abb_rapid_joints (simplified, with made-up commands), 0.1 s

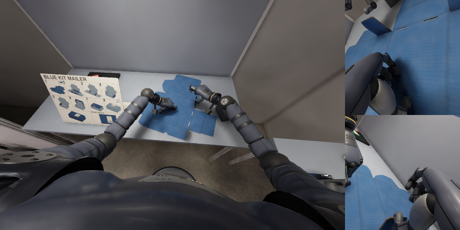R joints 30 25 -40 81 79 -28 -46, 618 -41 101, 36 42 -83, 52 65 55, 31, tips 16 15 107, 16 78 107, 6 44 74, -10 40 66, -22 39 60. L joints 24 18 -27 80 52 -67 -48, 534 109 -1, 1 0 -100, -42 91 0, 30, tips 16 -16 107, 16 -79 107, 6 -43 74, -10 -40 66, -21 -39 60. Torso joints 753. Base. Camera 116 10 669, 51 8 -86, 16 -99 0
T_ROB_R: MoveAbsJ [29.9,24.5,-40.5,80.7,78.9,-28.2,-46.4], v10, fine, tool0;
T_ROB_R: g_MoveTo 30.7;
T_ROB_R: Set_thumb [16.5,15.3,107.1];
T_ROB_R: Set_index [16.1,78.4,107.4];
T_ROB_R: Set_middle [6.2,43.6,74.3];
T_ROB_R: Set_ring [-10.0,40.5,66.2];
T_ROB_R: Set_little [-21.6,39.3,59.6];
T_ROB_L: MoveAbsJ [23.6,18.0,-27.3,79.8,52.2,-67.4,-47.9], v10, fine, tool0;
T_ROB_L: g_MoveTo 30.3;
T_ROB_L: Set_thumb [16.0,-15.8,107.0];
T_ROB_L: Set_index [15.9,-78.7,107.2];
T_ROB_L: Set_middle [6.2,-43.5,74.0];
T_ROB_L: Set_ring [-9.7,-40.2,65.9];
T_ROB_L: Set_little [-21.3,-38.8,59.6];
Set_torso [753.4];
Set_base [0.0,0.0,0.0];

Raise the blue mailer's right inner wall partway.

T_ROB_R: MoveAbsJ [32.5,31.2,-41.9,86.8,76.5,-37.8,-38.2], v300, fine, tool0;
T_ROB_R: g_MoveTo 30.4;
T_ROB_R: Set_thumb [15.7,15.3,106.4];
T_ROB_R: Set_index [15.8,78.0,107.4];
T_ROB_R: Set_middle [6.5,43.5,74.4];
T_ROB_R: Set_ring [-10.1,39.9,66.4];
T_ROB_R: Set_little [-20.5,39.3,59.1];
T_ROB_L: MoveAbsJ [23.4,17.8,-27.3,79.1,52.5,-67.0,-48.5], v40, fine, tool0;
T_ROB_L: g_MoveTo 30.7;
T_ROB_L: Set_thumb [16.7,-15.5,107.2];
T_ROB_L: Set_index [15.9,-77.7,107.2];
T_ROB_L: Set_middle [6.0,-43.5,73.8];
T_ROB_L: Set_ring [-9.7,-40.3,66.6];
T_ROB_L: Set_little [-21.1,-38.8,60.1];
